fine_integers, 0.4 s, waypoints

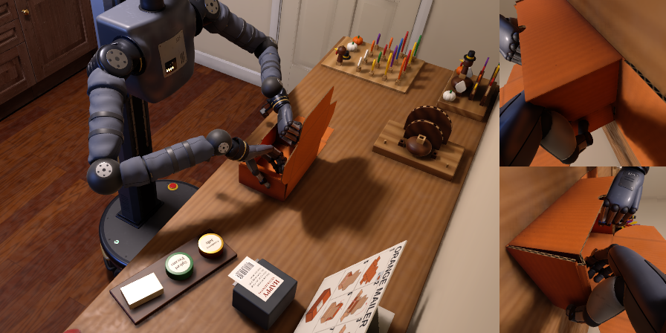R 554 -112 60, 71 1 -71, -2 100 -1, 54, tips 15 13 124, 21 85 125, 4 79 125, -12 79 122, -28 85 109. L 565 97 53, 92 10 -39, -9 99 6, 0, tips 18 -36 106, 20 -50 106, 6 -46 63, -10 -43 56, -22 -42 51. Base. Camera 999 -1115 1118, -34 65 -68, 86 51 6
55433,-11164,6023,-257,23562,-34,5434,1515,1281,12443,2078,8544,12504,369,7886,12501,-1238,7921,12178,-2758,8491,10903,56549,9717,5322,-420,19688,1201,0,1801,-3638,10632,1961,-5032,10647,622,-4550,6294,-1024,-4257,5559,-2197,-4190,5101,0,0,0

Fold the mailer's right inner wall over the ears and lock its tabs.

55581,-11595,5317,-321,23568,-187,4497,1519,1897,12444,2112,8543,12510,371,7091,12498,-1236,7137,12181,-2746,7549,10887,57024,10000,4425,-429,19573,1287,0,1901,-5540,9435,2360,-3332,9155,619,-4552,6284,-1058,-4206,5606,-2156,-4188,5105,1,0,-1
